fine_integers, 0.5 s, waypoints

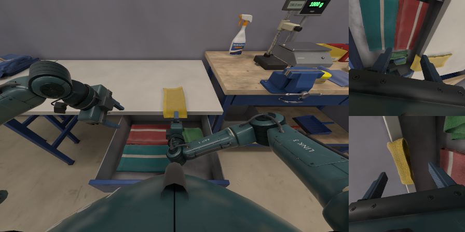R 502 -8 813, 98 0 -22, -22 1 -97, 91. L 409 208 945, 35 -24 -90, 93 -1 37, 64. Base. Head 0 46. Camera 110 0 1257, 70 0 -72, 0 -100 0
50240,-782,81265,-13617,13783,-10846,9132,40898,20850,94529,19721,18554,1283,6352,0,0,0,7,7985

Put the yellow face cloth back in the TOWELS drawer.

56148,-569,81408,-13579,13756,-10858,9132,40907,20874,94493,19723,18553,1277,6352,-3,-17,0,-9,7985
